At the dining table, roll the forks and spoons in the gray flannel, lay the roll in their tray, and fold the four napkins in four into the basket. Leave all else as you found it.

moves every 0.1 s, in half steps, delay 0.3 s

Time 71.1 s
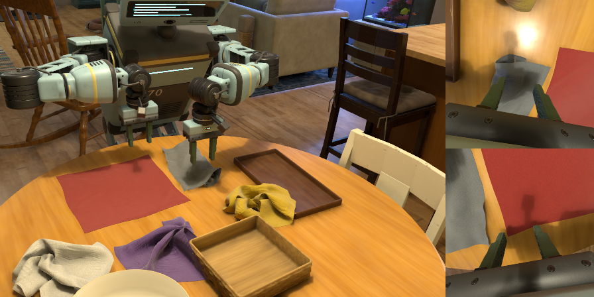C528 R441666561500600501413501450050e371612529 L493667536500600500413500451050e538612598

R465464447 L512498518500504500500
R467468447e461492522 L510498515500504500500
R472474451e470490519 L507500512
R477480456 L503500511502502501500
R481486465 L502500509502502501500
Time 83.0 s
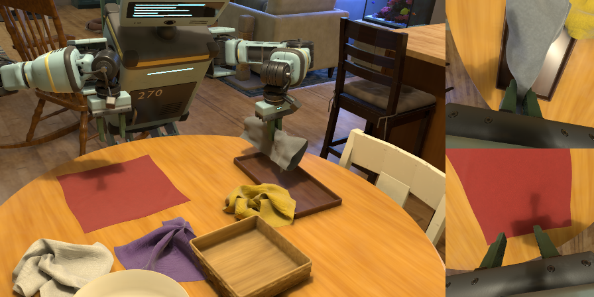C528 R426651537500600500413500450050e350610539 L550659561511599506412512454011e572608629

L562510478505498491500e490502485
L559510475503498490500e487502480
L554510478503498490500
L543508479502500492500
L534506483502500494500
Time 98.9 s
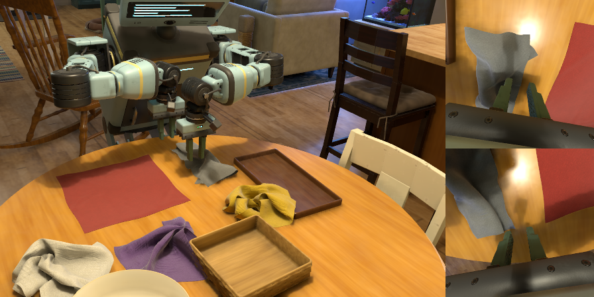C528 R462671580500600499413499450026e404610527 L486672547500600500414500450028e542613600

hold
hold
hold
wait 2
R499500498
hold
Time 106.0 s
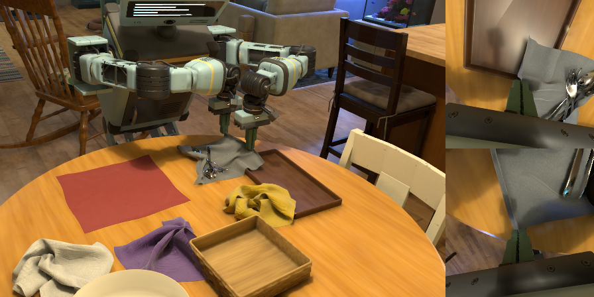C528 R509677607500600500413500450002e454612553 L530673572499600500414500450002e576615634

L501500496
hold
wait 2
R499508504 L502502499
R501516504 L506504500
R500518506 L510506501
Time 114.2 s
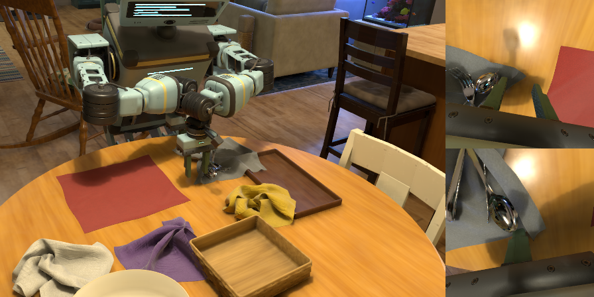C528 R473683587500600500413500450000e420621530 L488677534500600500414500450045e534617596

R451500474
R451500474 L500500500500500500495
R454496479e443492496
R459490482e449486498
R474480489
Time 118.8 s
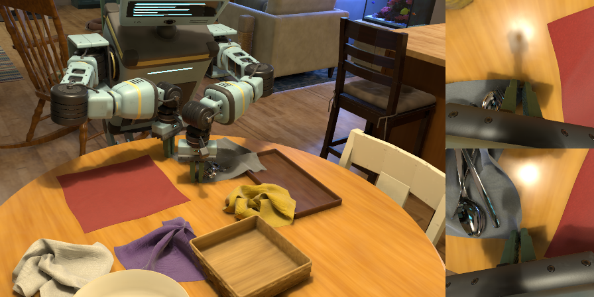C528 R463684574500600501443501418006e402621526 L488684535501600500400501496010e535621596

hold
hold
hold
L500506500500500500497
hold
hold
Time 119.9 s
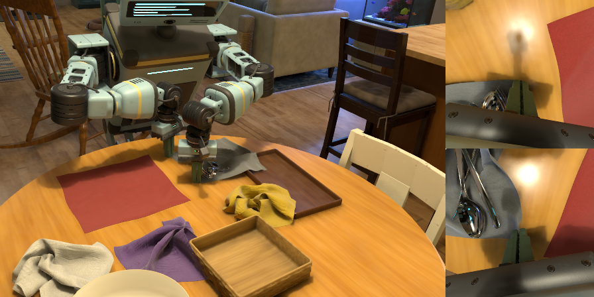C528 R463684573500600500443500418002e401621526 L488684535500600500400500496002e535622596

R482492503500528500500 L494490476500470500500
R482496505500526500500 L494496476500470500500
R482500505500524500500 L493500479500472500500
R486502504500522500500 L495502482500476500500e477496494
R488502505499518502500e496496499 L496502484498478499500
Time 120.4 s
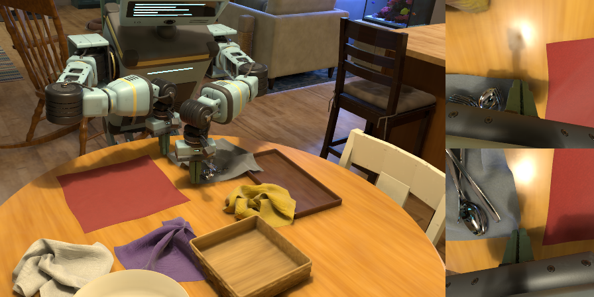C528 R459681574501600500426500433002e398620526 L487681529500600500404500472002e529621594

R491502504502514501500e494494500 L495502488498484499500
R493502502500510500500 L498502493500488500500
L499504496
R499500502
hold
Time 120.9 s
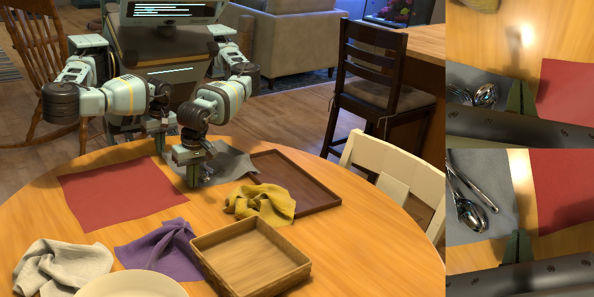C528 R455682575500600500415500448002e396620526 L486681525501600500412500452002e523620592

hold
hold
hold
hold
hold
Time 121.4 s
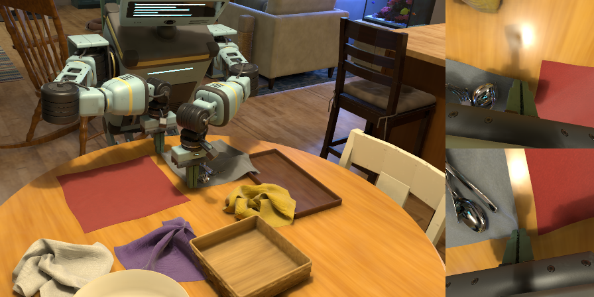C528 R455682576500600500414500450002e396620526 L485682524501600500413500450002e522621592

R498502501 L503502497
R496504505 L505504491
R496504505 L505506489
R496504507 L505506489
R496504507 L507504491
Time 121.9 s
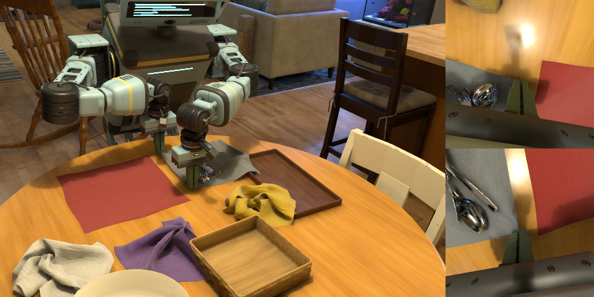C528 R455682576500600500414500450002e396620526 L486682524501600500413500450002e522621592

R496504507502500501500 L507502491
hold
hold
hold
R496486507501500502540 L505482495496498499540
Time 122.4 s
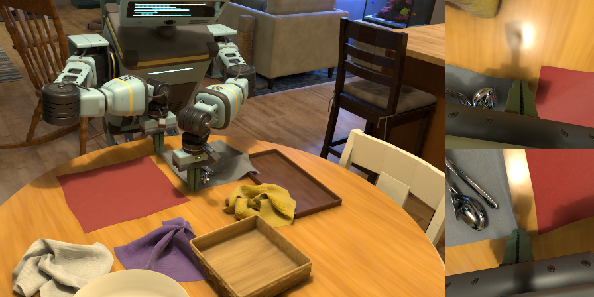C528 R454683576501600499414500450002e396620526 L486683522500600501413500450002e520622591

R495468505501500502540 L507462496496498499540
R495452503502500501540 L512446501498500499540
R499444498502500501540 L510442515500502500540
R498446491502500501540 L518452532505500504540
R496452484500500500540 L526468547510500507540e555480518
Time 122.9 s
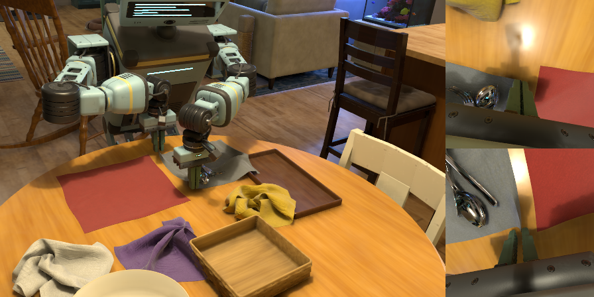C528 R454680577500600499413500450018e396619526 L487680522500600500414500449002e521620591

R493466479500500500540 L532484555514500508540
R490478476500500500535 L531492559515500506540
R490490476 L527498553513500506540
R491494479 L522498546511500505540
R494498484 L517498534507500504540
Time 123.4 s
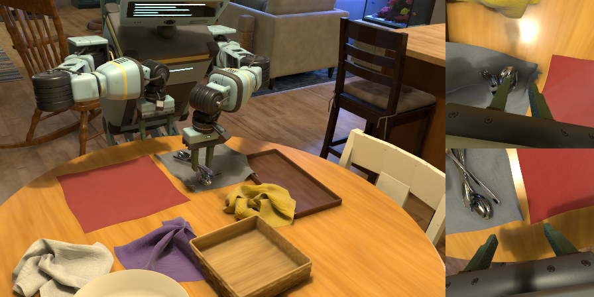C528 R453667574501600500413501450090e391611526 L493669531496600506413500450041e532614595

R497498489 L514500525505500504500
R497500495 L507500512
hold
L500500500
hold
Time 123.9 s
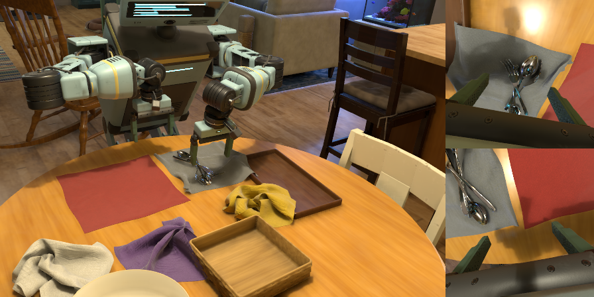C528 R451665569500600500413500450110e386611527 L498669542492599514413500450110e543616600

hold
L500500500
hold
R502500501
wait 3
R515500504498500499488 L501500498
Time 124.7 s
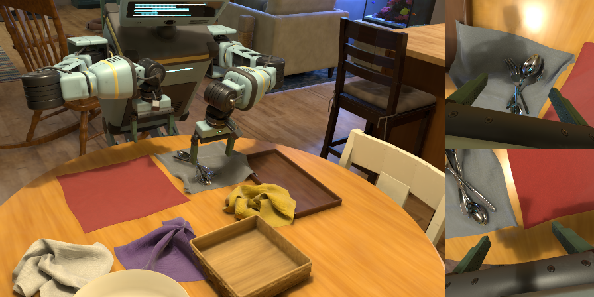C528 R451665569500600500413500450110e386611527 L498669543491599515414500450110e543616600

R535500508494500498500 L502500494
R552502508491500495500e562488501 L502502492
R560504507490500493500e567488504 L500504492
R565506504490500493500e567494504 L500508492
R566510502488500492500e565496506 L500510492
R562518494488500492500 L501518496
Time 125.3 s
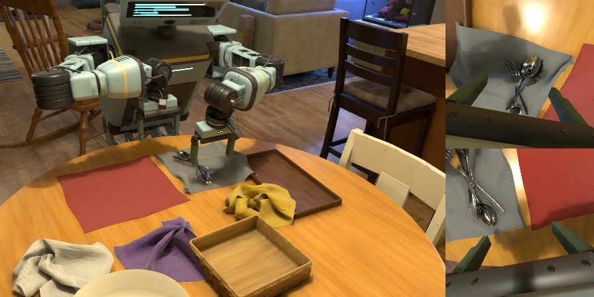C528 R457665570502600496413500450110e394610527 L499669542491599515414500450110e543616600

R557524491490500493500 L499522498
R538540490 L500536500
R521552491 L500542500e500516500
R509554496 L501542498e500514500
R502546501 L500534500
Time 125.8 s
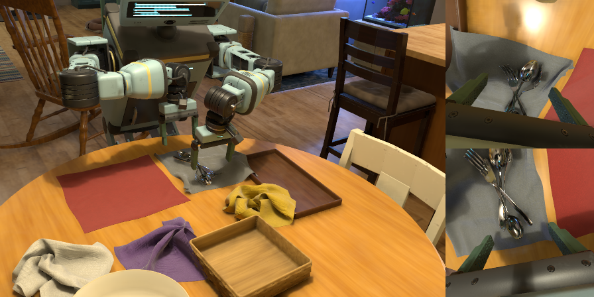C528 R473668570507599487413500450098e410610528 L499671540491599515414500450110e541618599

R500534500 L500528500
R500524500 L500518500
R500514500 L500510500
hold
hold
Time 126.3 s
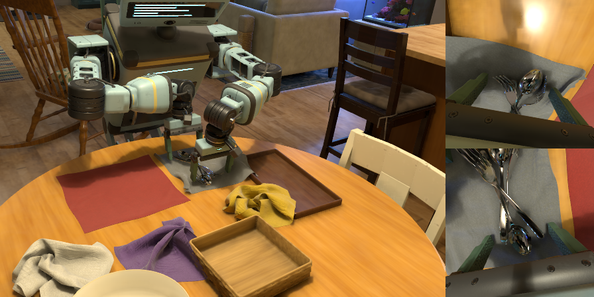C528 R477682569508599486413500450098e413618528 L499682540492599515413500450110e541622599

hold
R502500501498500499497 L500500500500500500497
R504500501
R503500503500500500500 L502500501500500500497
R503500503500500500497
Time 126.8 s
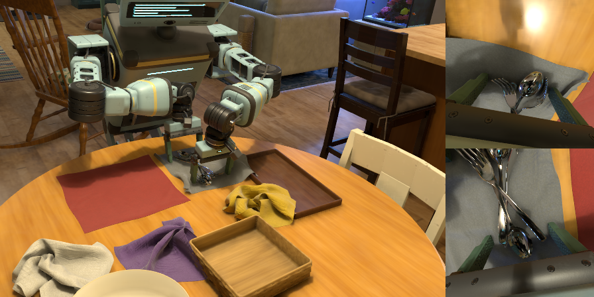C528 R477683569509599485413500450098e413619528 L499683540492599515413500450108e541623599

R505500504 L502500501500500500497
R506500502500500500497 L501500502
R504500501 L501500502500500500497
R503500503500500500497 L502500501
R503500503 L502500501500500500497
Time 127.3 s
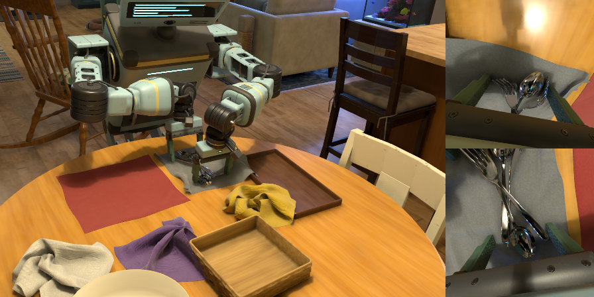C528 R478683570509598485413500450092e414619529 L499683540492599515413500450100e542623599

R506500502500500500497
R506500502 L502500501500500500497
R505500504500500500497
R503500503 L501500502500500500497
R503500503500500500497 L501500502
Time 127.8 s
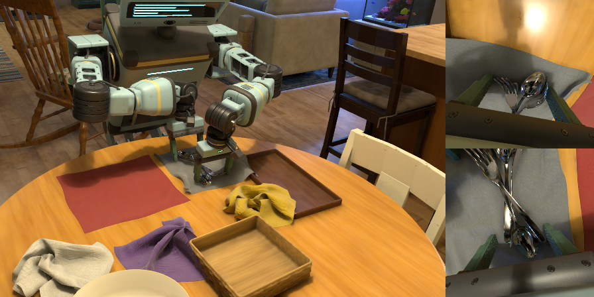C528 R479683570509598485413500450083e416619529 L500683541492599515414500450092e542623600

R504500501 L502500501500500500497
R506500502500500500497e506494502 L502500501
R505500504e506492502 L502500501500500500497
R503500503500500500497 L502500501
R503500503 L502500501500500500497
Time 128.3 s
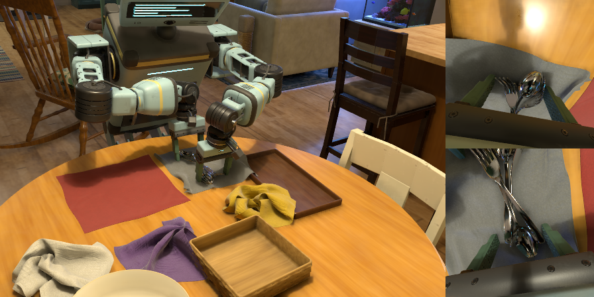C528 R480683571509598485413500450074e417619529 L500683541491599515413500450086e543623600

R503500503500500500497 L502502501
R505500504 L503500503500500500497
R506500502500500500497
R506500502 L502500501500500500497
R504500501500500500497
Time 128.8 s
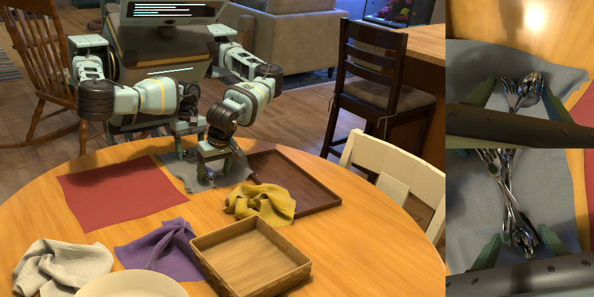C528 R481683572509598485413500450068e418618530 L501683541491599515413500450077e543623600

R503500503 L502500501500500500497
R503500503500500500497
R503500503 L502500501500500500497
R503500503500500500497 L502500501
R504500501 L502500501500500500497
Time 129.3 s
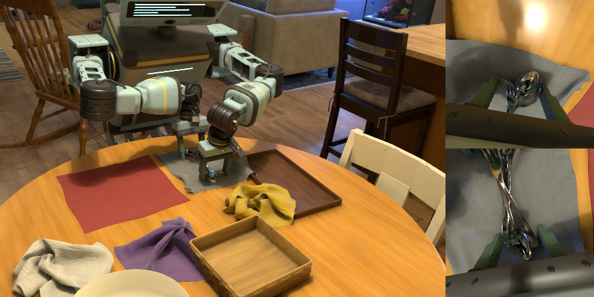C528 R483683573509598485413500450059e420619530 L501683541491599515414500450071e543623600

R502500501500500500497
L500500500500500500497
R500500500500500500497
R500500500 L500500500500500500497
R500500500500500500497
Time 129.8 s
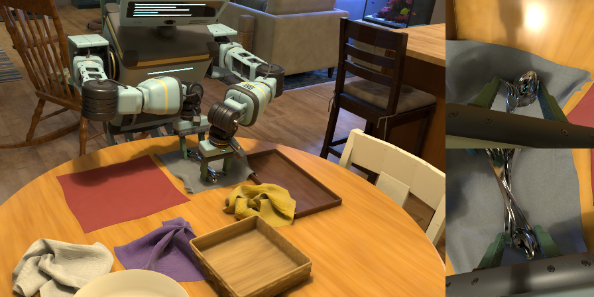C528 R483683573509598485413500450053e421619531 L501683542491599515414500450063e544623601

L500500500500500500497
R500500500500500500497
L500500500500500500497
R500500500500500500497
L500502500500500500497
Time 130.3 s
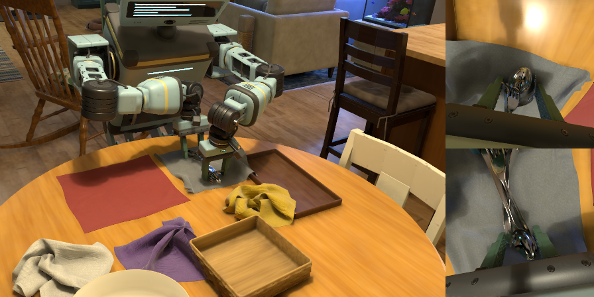C528 R483683573509598485413500450045e421619531 L501683542491599515414500450057e544623601

hold
R500500500500500500497 L499500502500500500497
hold
L500500500500500500497
hold
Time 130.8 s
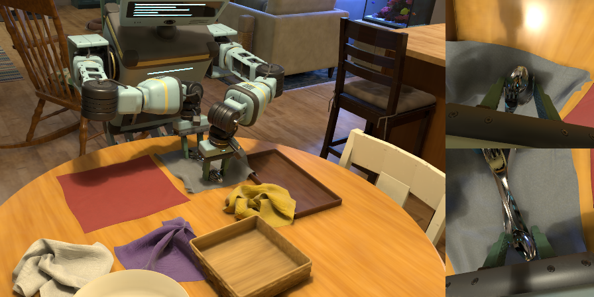C528 R483683573509598485413500450043e421619531 L501683542491599515414500450051e544623601

L500500500500500500497
hold
L500500500500500500497
hold
hold
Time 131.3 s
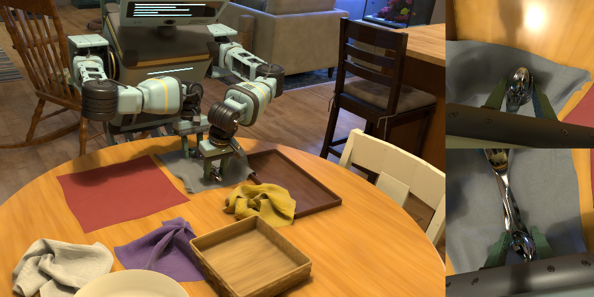C528 R483683573509598485413500450040e421619531 L501683542491599515414500450043e544623601

hold
hold
hold
hold
hold
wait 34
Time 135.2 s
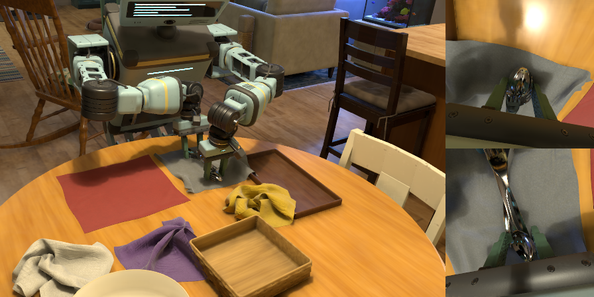C528 R483683573509598485413500450041e421619531 L501683542491599515414500450042e544623601

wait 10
R498502501 L499500504
R496502505 L496500505
R496500507 L495500509
R496500507 L495500509
L496500507
R498500501 L496500505
hold
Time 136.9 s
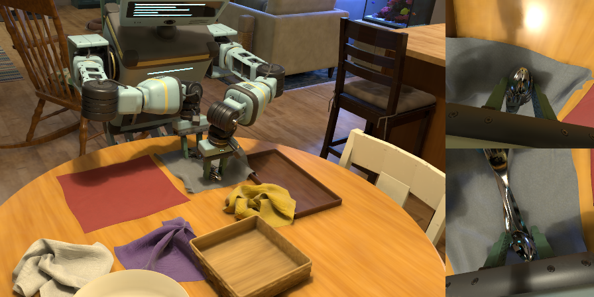C528 R483683574509598485414500450041e421619531 L501683543491599515414500450042e544623601

R500500500
hold
hold
hold
R501494498500500500505 L499492502502502501504
R501486498 L499482502
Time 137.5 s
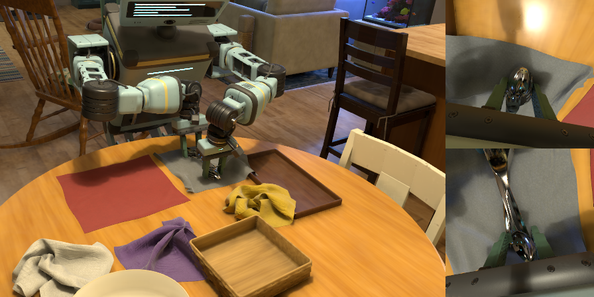C528 R482683575509598485414500450041e421619531 L500683544491599514414500449042e545623601

R500478500 L500474500500500500500
R499472502 L500472500
R499470502 L500470500
R499470502 L501470498
R499470502 L501470498
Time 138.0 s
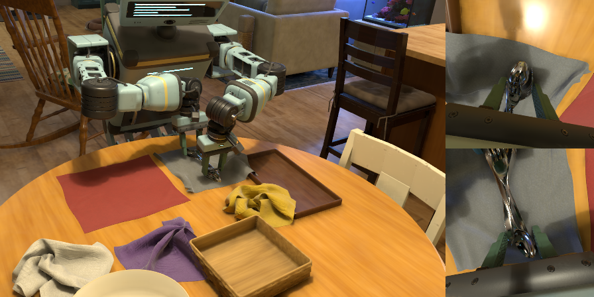C528 R482680575509598485414500450046e421617531 L500680544491598515413500450046e545622601

R497472503 L500472500
R497476503 L500476500
R499480502 L502480499
R499484502e499484502 L502484499e501484502
R499488502 L500490500
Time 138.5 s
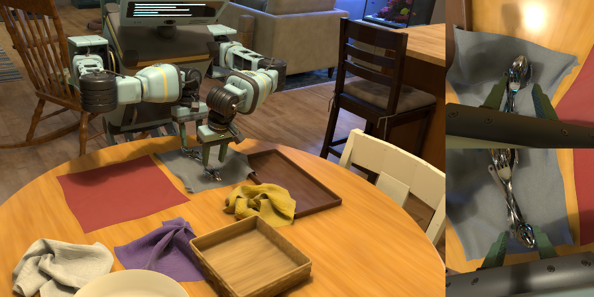C528 R482672575509598485414500450046e420613531 L500672544491598515413500450046e545618601

L500494500
hold
hold
hold
R482500499506500502484 L491502489495500496484
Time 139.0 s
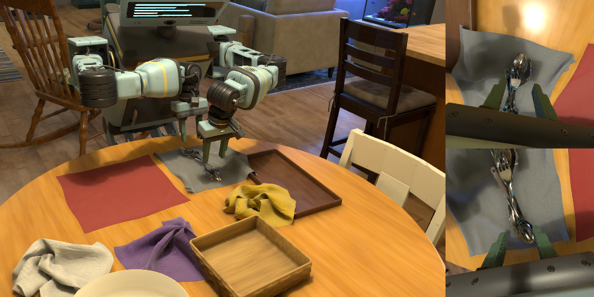C528 R482669576509598485414500450046e420610531 L500669543491598515414500450046e545615601

R459500497511500505500 L480500474489500495500
R440500492514500508500 L469500462486500492500
R432502491516500511500 L462500458484500491500
R433506487516500509500 L457506461484500491500
R438512485512500508500 L456512465488500492500
R452522487 L463524475
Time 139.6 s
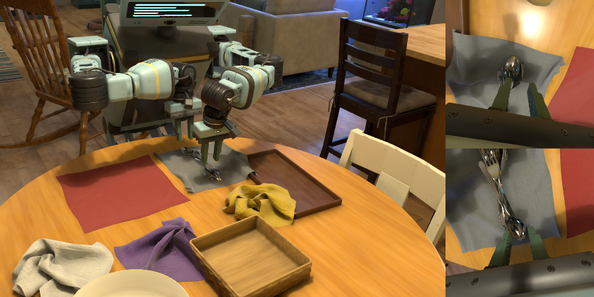C528 R474669575505600492414500450030e413612529 L497669539495599509413500450030e541614599

R466530488e463510498 L471530484
R477530492 L480530488
R485522494 L486522492
R493512496 L493514496
hold
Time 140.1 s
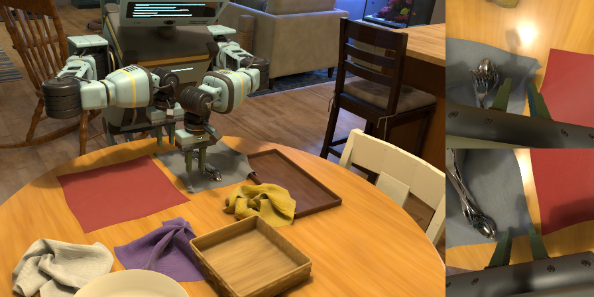C528 R460673571500600500414500450030e397616526 L487673531500600501413501450030e530616594

hold
R500500500
R500502500 L498500499
R498508499 L497508495
R498516501 L496518493
R498524501 L496526491
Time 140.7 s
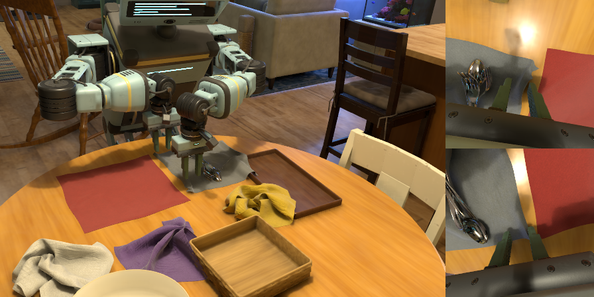C528 R458676570500600500414500450030e395617526 L485676530500600500413500450030e528618593

R498528501 L495528488
R498526501 L494526490
R498522501 L494522490
R498516501 L496518493
R498512501 L497514495
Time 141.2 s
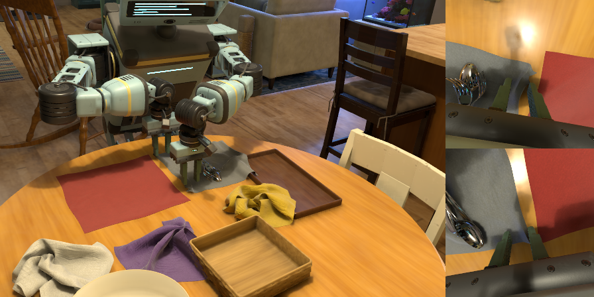C528 R457681571500600500414500450030e394621526 L484681528500600500413500450030e525621592

L499508498
R498508499
hold
hold
R498508499502500501496 L501506498499500502496
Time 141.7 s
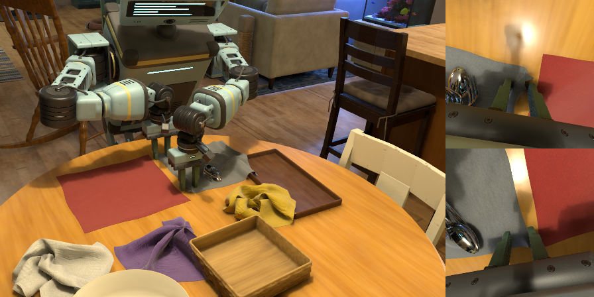C528 R457684571500600500414500450030e394623526 L483685526501600500413501450030e522623592

hold
R500508500500500500496 L499506498499500502496
hold
R500508500500500500496 L500506500500500500496
L500506500
R498508499500500500496 L500506500499500502496
